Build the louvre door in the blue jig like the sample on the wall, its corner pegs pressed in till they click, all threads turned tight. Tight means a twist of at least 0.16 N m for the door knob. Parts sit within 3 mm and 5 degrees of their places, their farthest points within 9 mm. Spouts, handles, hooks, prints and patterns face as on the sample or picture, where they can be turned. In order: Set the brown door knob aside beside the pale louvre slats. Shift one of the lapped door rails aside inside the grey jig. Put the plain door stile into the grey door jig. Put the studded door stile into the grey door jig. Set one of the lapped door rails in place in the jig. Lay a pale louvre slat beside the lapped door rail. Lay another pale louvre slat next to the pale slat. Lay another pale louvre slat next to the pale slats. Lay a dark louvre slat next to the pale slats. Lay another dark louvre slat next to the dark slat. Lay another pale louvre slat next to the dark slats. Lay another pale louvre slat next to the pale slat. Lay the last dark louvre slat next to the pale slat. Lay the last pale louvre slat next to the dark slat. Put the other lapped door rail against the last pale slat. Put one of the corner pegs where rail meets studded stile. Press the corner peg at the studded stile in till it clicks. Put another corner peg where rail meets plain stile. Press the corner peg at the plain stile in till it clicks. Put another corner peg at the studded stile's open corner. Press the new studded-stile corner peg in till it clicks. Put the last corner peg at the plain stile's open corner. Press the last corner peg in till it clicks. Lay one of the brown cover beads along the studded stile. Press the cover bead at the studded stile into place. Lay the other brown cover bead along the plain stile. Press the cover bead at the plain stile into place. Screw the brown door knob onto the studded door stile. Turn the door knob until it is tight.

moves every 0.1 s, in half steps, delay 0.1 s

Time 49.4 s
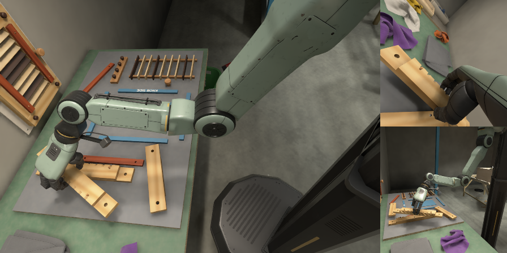C554 R392656327477596518433497426044t520524649i531587650m508587650r486551567e509612339

R526500538500556500500
R528500540500558500500
R528500540503558500500
R526500538503558500500
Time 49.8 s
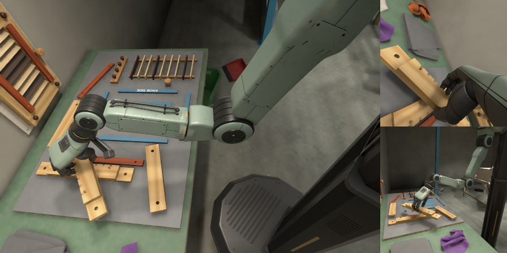C554 R399656336487596526408498462044t520524649i531587650m508587650r486552567e518616337

R526500538501558499500
R525500540501556499500
R526500541501556499500
R526500541503558497500
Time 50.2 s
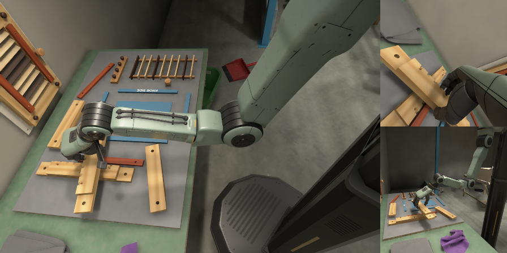C554 R405656345499596529400498505044t520524649i531587650m508587650r486552567e520617336

R526500541503558497500
R526500541501558499500
R525500542501558499500
R525500542503558497500
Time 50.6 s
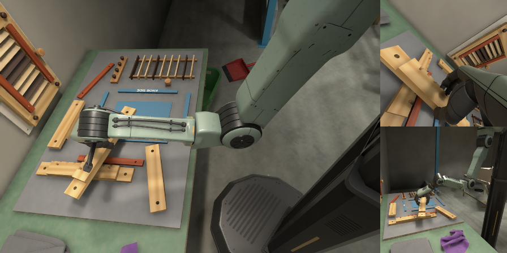C554 R411656354512596527412498547044t520524649i531587650m508587650r486552567e517616335

R526500544503556497500
R526500544500556497500
R527500543500558497500
R527500543502558496500
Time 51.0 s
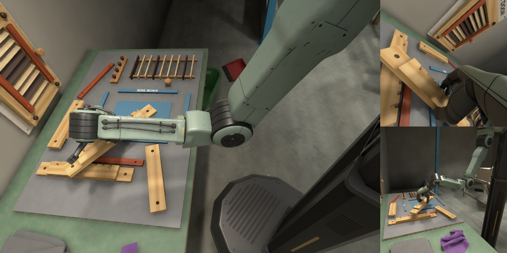C554 R418656363523596519440498580044t520524649i531587650m508587650r486552567e510613335

R527500545502558496500
R527500545500558497500
R527500543500556497500
R527516543500554497500
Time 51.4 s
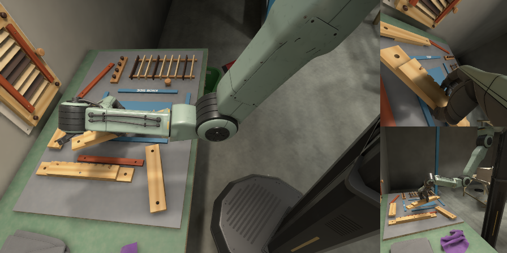C554 R424657372530595508480498598044t520524649i531587650m508587650r486552567e502608339

R526540538500550497500
R518554526501534499500
R507554510500514500500
R501538501
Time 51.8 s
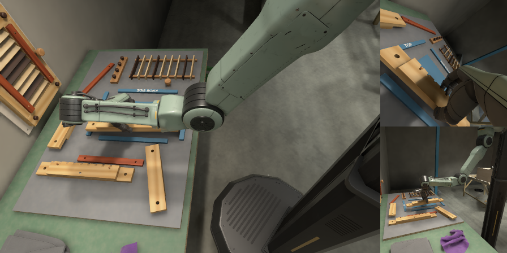C554 R429666379531595498511498599044t520524649i531587650m508587650r486552567e497605342

hold
R500500500
hold
hold
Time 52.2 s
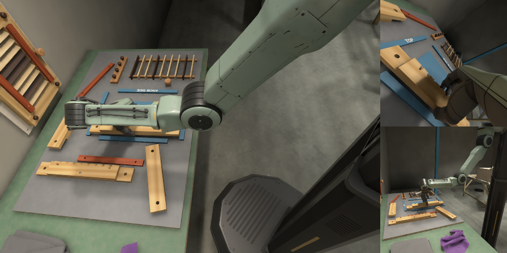C554 R429669379531595498511499599044t520524649i531587650m508587650r486552567e497605342

R499504499
R499512499501500501500
R499512499
R496506501
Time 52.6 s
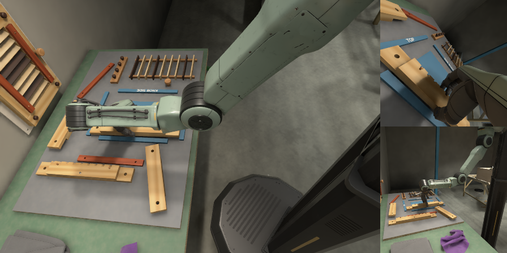C554 R429672379531595498511498599044t520524649i531587650m508587650r486552567e497605342

R494502500501500501500
R497502500501500504500
R501502499
R502500496
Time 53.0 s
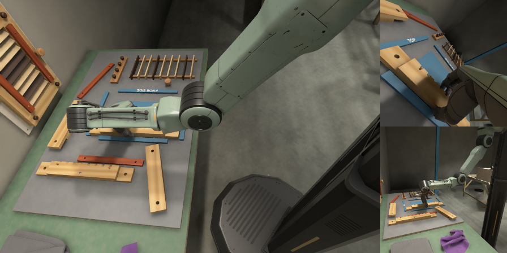C554 R428673379529596499511498599044t520524649i531587650m508587650r486552567e497605342

R500504494
R500510497
R501510499
hold
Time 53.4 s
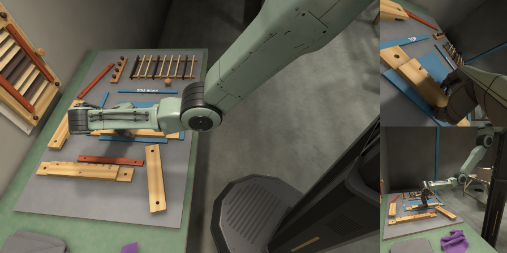C554 R428674378529596499511498599044t520524649i531587650m508587650r486552567e497605342

hold
Rt501519496i499490498m500491498
Rt500505499i500497499m500497499
Rt500499500i500501500m500501500
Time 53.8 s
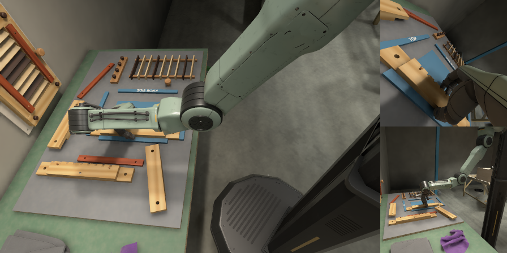C554 R428674378529596499511498599045t520524649i531587650m508588650r486552567e497605342

hold
R500502500t500499500i500501500
Rt500499500m500501500
Rt500496500i500503500m500503500
Rt500493500i500507500m500506500r500498504
Rt500493500i499505500r500499506
